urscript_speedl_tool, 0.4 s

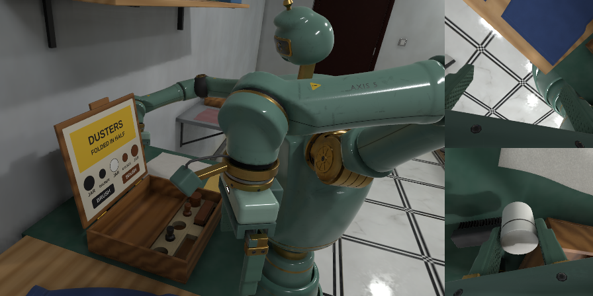R -273 597 1053, 5 96 -26, 98 0 20, 41. L 52 323 341, 0 100 0, -20 0 98, 110. Base. Camera 688, 4 43 90, 100 -10 0

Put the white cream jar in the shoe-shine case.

speedl(in_tool([-0.032, 0.144, -0.099, -0.05, 0.01, -0.17]), a=5) # right
rq_move(183) # right
speedl(in_tool([0.000, 0.000, 0.000, 0.00, 0.00, 0.00]), a=5) # left
rq_move(0) # left
set_base([0.000, 0.000, 0.000])
